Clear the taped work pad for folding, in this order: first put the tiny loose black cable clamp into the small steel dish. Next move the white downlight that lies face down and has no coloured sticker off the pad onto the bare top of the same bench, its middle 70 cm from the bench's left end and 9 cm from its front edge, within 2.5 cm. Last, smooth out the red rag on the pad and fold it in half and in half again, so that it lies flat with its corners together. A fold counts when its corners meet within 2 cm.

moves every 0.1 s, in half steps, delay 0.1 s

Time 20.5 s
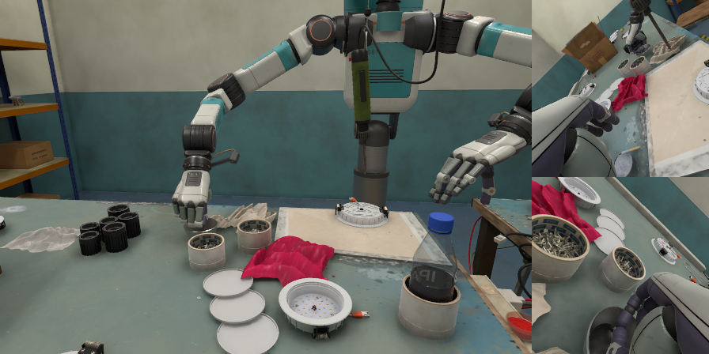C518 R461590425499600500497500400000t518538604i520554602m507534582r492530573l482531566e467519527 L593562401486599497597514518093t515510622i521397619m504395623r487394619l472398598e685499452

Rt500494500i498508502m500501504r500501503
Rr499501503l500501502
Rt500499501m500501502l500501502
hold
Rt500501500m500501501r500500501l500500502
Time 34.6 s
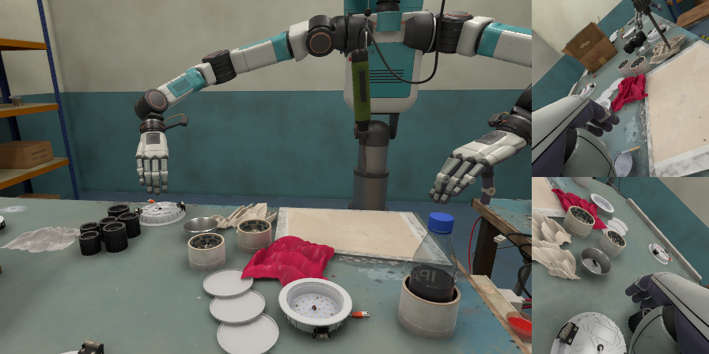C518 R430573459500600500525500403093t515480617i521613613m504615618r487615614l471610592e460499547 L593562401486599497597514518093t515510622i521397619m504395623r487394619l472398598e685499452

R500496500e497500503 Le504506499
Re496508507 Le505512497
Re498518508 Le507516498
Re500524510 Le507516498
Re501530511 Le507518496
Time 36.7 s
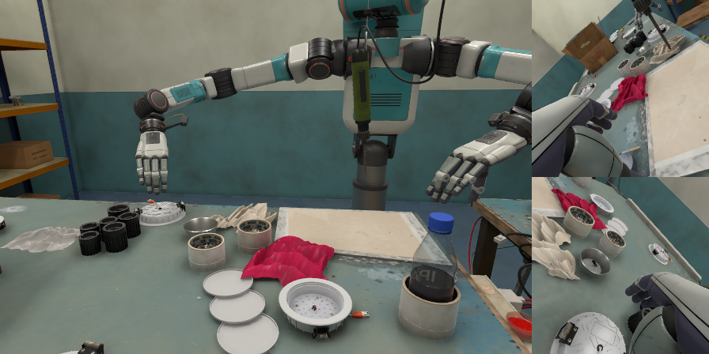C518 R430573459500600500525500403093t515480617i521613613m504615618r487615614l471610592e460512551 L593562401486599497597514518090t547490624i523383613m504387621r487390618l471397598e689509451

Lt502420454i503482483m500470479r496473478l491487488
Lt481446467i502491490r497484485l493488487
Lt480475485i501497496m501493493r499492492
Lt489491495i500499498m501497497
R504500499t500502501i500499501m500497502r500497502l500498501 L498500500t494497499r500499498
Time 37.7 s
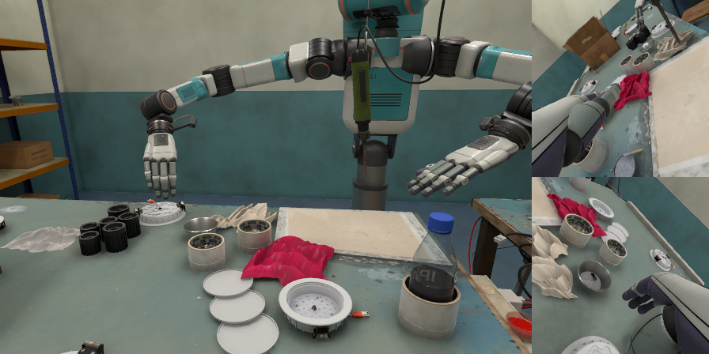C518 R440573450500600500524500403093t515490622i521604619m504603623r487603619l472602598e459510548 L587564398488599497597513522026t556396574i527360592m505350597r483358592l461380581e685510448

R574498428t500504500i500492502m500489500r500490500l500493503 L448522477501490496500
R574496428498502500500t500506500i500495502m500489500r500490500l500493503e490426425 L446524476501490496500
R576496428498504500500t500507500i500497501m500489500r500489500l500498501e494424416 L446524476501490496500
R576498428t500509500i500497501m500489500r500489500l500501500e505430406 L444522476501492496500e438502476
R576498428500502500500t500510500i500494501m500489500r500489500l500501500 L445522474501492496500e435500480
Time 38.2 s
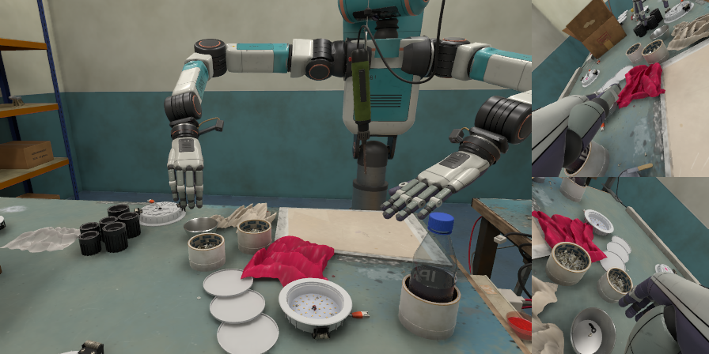C518 R460572430500600500521500402076t515499622i521594622m504586623r487586620l472593603e456492529 L573571392492600499595508530026t556396574i527360592m505350597r483358592l461380581e670512441

R578498429498502500500t500511500i500492501m500495500r500495500l500497501 L445522474499490496500
R577502431498502500500t500510500i500490501m500495500r500495500l500494502 L446526476501490496500
R577506431t500509500i500490500m500497500l500492503 L446524476500490498500
R577508433500502500500t500508500i500489500r500497500 L446522476499490498500
R568508443t500507500i500497500l500495502 L455518481499492496500
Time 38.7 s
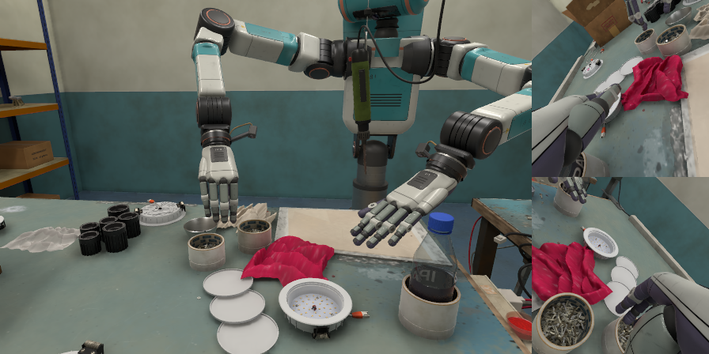C518 R481573410500600500520500402049t515514622i521581623m504576623r487577620l472587605e464477500 L558578385495600499592505539026t556396574i527360592m505350597r483358592l461380581e651514437

R558508451498502500500t500500499i500497500l500494502 L463514484500494498500
R555512454t500499500i500498500e556482425 L467514485500494498500
R565514448t500500499l501495501e531522452 L465516485500494498500
R569518445t500502500l501496501 L465516485500494498500
R560516449t500499500 L466512487499494498500
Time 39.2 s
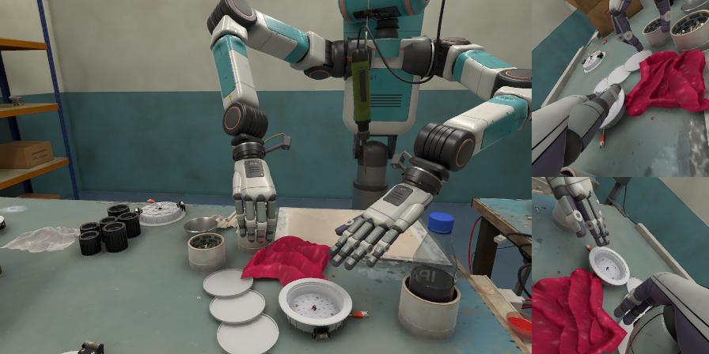C518 R499577396500600500519500402043t515518622i521575623m504576623r487576620l472580607e478472478 L547583380498600500589502545026t556396574i527360592m505350597r483358592l461380581e636517436

R552512457t500506499i500495499m500497499e538516456 L474510487499496498500
R539508467t500501500i501500500m500499500e543500459 L482508491500496498500
R526504478t500504500i500498500m500499500e537496468 L485506494
R513504491t500499501i500502501m500501501e520498484 L492504498
Ri500501500m500501500
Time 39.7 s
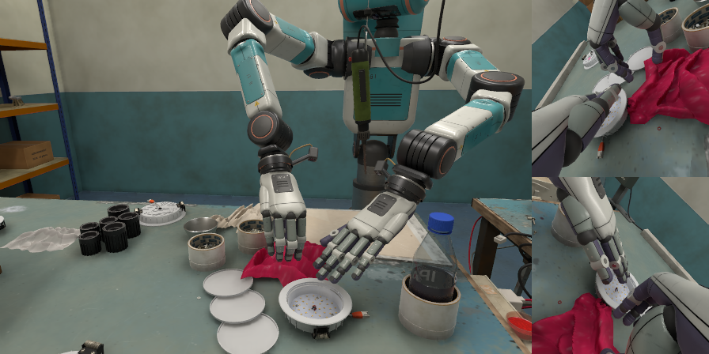C518 R510580386500600500519500402038t515521622i521573623m504574623r487576620l473577607e488476467 L541585377500600501588500548026t556396574i527360592m505350597r483358592l461380581e624518438

Rt500499500
R500496500
hold
hold
R500500502 L498510500
L496526499
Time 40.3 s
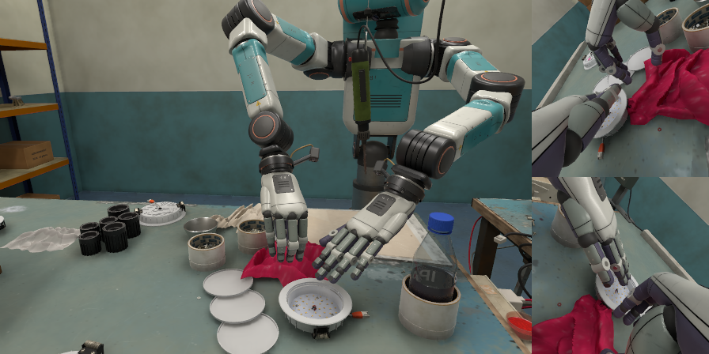C518 R510580386500600500519499402040t515520622i521575623m504575623r487576620l473577607e489476466 L541585377500600500588500548026t556396574i527360592m505350597r483358592l461380581e624519438

L496528499
hold
hold
hold
hold
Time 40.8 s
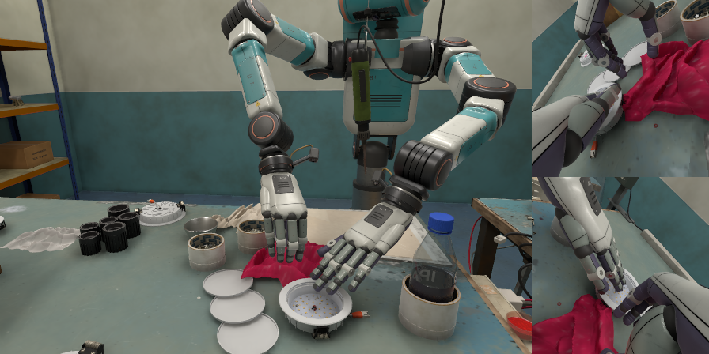C518 R510581386500600500519500402040t515520622i521575623m504575623r487576620l473577607e489476466 L540590377500600500588500548026t556396574i527360592m505350597r483358592l461380581e621521440

hold
hold
R495500503 L494498499
R495498503 L494498500
hold
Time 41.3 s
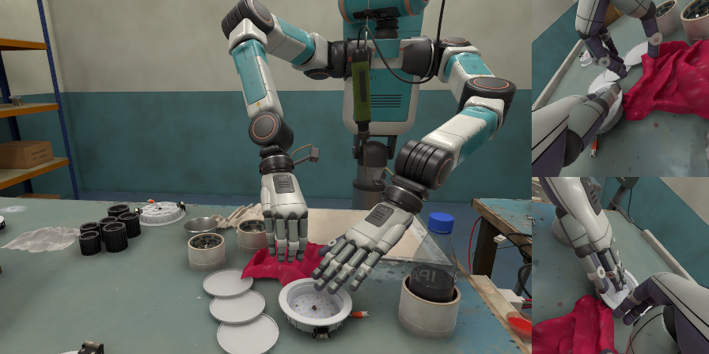C518 R510580386500600500519500402040t515520622i521575623m504575623r487576620l473577607e489476466 L540590377500600500588500548026t556396574i527360592m505350597r483358592l461380581e620521440

R500498500
L502498500
R502498500
R498498501
R488496505500502502500
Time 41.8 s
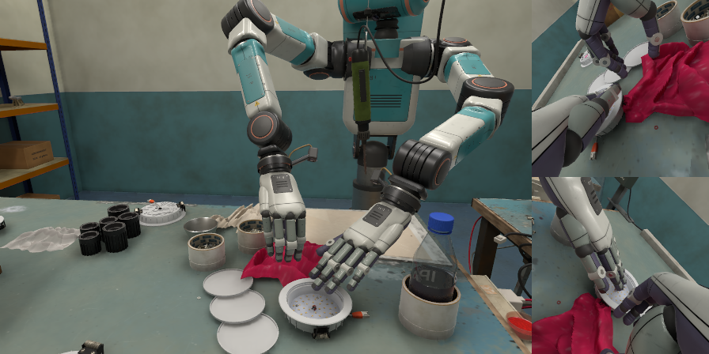C518 R510580386500600499519499402040t515520622i521575623m504575623r487576620l473577607e489476466 L540590377500600500588500548026t556396574i527360592m505350597r483358592l461380581e620521440

R477490511499504504500
R465486518501506504500
R455480524501508504500e472486530
R447478530501508504500e461490542
R439476538501508504500e451494554
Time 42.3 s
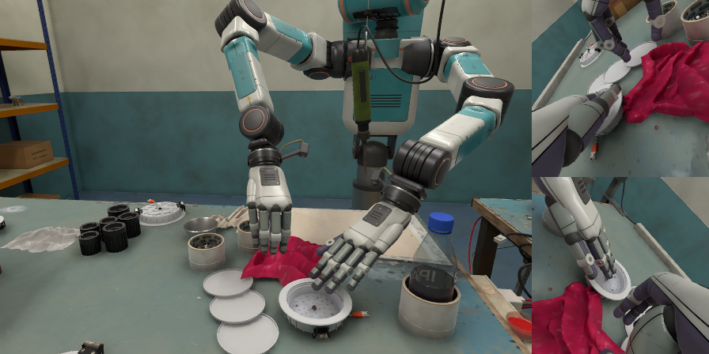C518 R502578390497600500514500401040t515520622i521575623m504575623r487576620l473577607e483474471 L540590377500600500588500548026t556396574i527360592m505350597r483358592l461380581e620521440

R436474548503510505500e450496562
R437472552503510505500e447500571
R443474556503510505500e447506580
R445472563503510503500e450510584
R452474568503508503500e452518591
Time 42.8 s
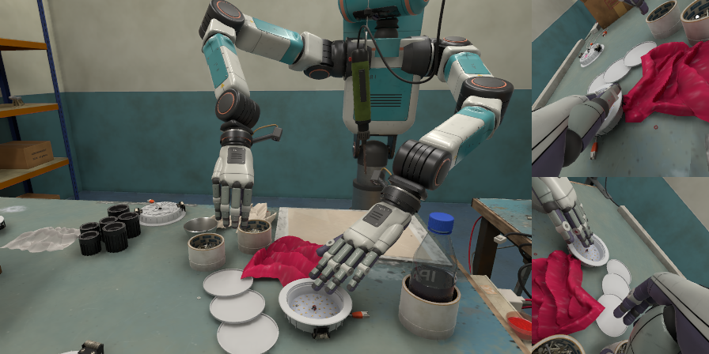C518 R483570405492600502504503400040t515520622i521575623m504575623r487576620l473577607e466475495 L540590377500600500588500548026t556396574i527360592m505350597r483358592l461380581e620521440

R462476571504506501500e455530596
R469478573504506499500e464534596
R478480573e469542597 Le500494498
R488484571502502499500e476556597
R496484567503500497500e485562591
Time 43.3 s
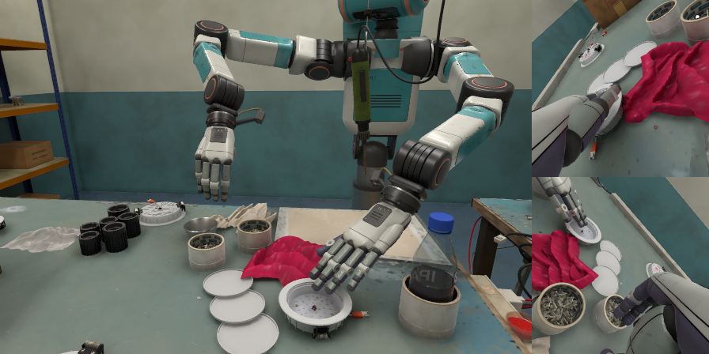C518 R475564422492600505499505400040t515520622i521575623m504575623r487576620l473577607e458483517 L540590377500600501588500548026t556396574i527360592m505350597r483358592l461380581e620521440

R505486563501498496500e494566583
R513488557499496496500e501570577
R516488551499496496500e507572570
R519490546499494496500
R523490541499494496500e515564547
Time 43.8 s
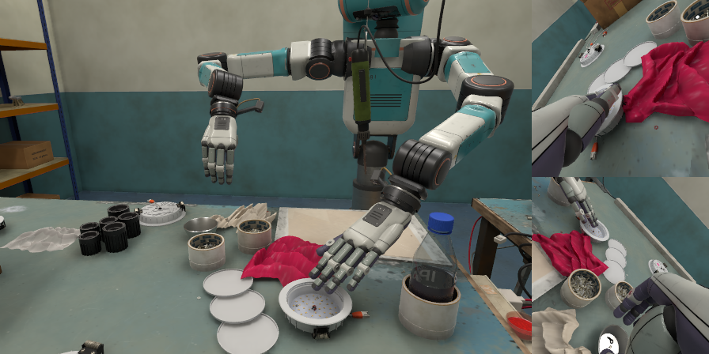C518 R477561439496600504501504400040t515520622i521575623m504575623r487576620l473577607e457502540 L540590377500600500588500548026t556396574i527360592m505350597r483358592l461380581e620520440

R524492537497494495500e519564540
R521492530497494497500e521560532
R518494525499496498500e520554528
R517494521499496498500e518544519
R515494516499496498500e515534516
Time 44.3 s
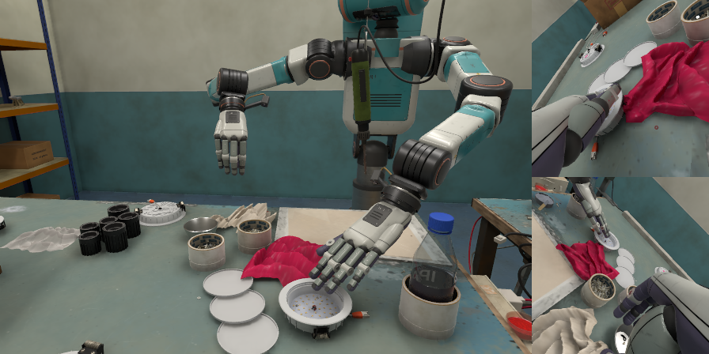C518 R483558449499600501507501400040t515520622i521575623m504575623r487576620l473577607e463522552 L540590377500600500588500548026t556396574i527360592m505350597r483358592l461380581e619520440

R510496511e510522509
R507498506498498500500e507514504
hold
R502500500500500500500
hold
